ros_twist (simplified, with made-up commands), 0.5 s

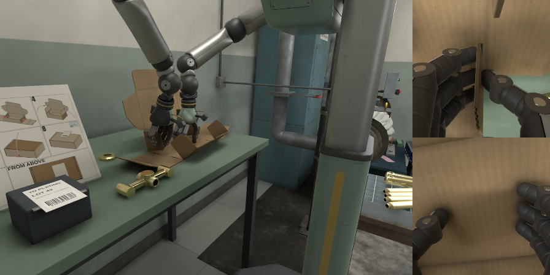R 459 -28 20, 0 1 -100, 0 100 1, 70, tips 0 -43 144, 23 43 146, 0 45 146, -23 45 146. L 496 120 46, 30 -1 -95, 0 100 -1, 0, tips 0 6 143, 23 -11 148, 0 -8 146, -23 -5 146. Base. Camera -155 791 336, 52 -81 -28, -84 -55 2

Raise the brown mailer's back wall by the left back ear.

right_twist: {linear: {x: 0.000, y: 0.000, z: 0.000}, angular: {x: 0.00, y: 0.00, z: 0.00}}
right_gripper: {position: 0.069}
right_thumb: {thumb_x: 0.000, thumb_y: -0.002, thumb_z: 0.000}
right_index: {index_x: 0.000, index_y: 0.002, index_z: -0.001}
right_middle: {middle_x: 0.000, middle_y: 0.002, middle_z: 0.002}
right_ring: {ring_x: 0.000, ring_y: 0.003, ring_z: 0.001}
left_twist: {linear: {x: -0.005, y: 0.000, z: -0.011}, angular: {x: 0.00, y: 0.01, z: 0.00}}
left_gripper: {position: 0.000}
left_thumb: {thumb_x: 0.000, thumb_y: 0.000, thumb_z: 0.000}
left_index: {index_x: 0.000, index_y: 0.000, index_z: 0.000}
left_middle: {middle_x: 0.000, middle_y: 0.000, middle_z: 0.000}
left_ring: {ring_x: 0.000, ring_y: 0.000, ring_z: 0.000}
cmd_vel: {linear: {x: 0.000, y: 0.000}, angular: {z: 0.000}}
